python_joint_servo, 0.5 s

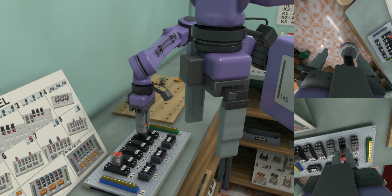R joints 107 53 68 103 -52 -96 117, 505 -238 76, 0 0 -100, -64 -76 0, 20. L joints 155 16 20 74 11 -105 46, 541 249 331, 0 0 -100, 0 -100 0, 94. Torso joints 723. Camera 743 604 549, -26 -88 -39, -96 29 1
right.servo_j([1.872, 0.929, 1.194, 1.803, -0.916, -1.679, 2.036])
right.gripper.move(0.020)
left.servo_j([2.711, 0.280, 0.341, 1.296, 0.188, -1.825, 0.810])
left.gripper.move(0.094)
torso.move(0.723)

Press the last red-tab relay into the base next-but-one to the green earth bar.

right.servo_j([1.844, 0.921, 1.179, 1.789, -0.950, -1.639, 2.014])
right.gripper.move(0.000)
left.servo_j([2.698, 0.273, 0.343, 1.279, 0.193, -1.833, 0.812])
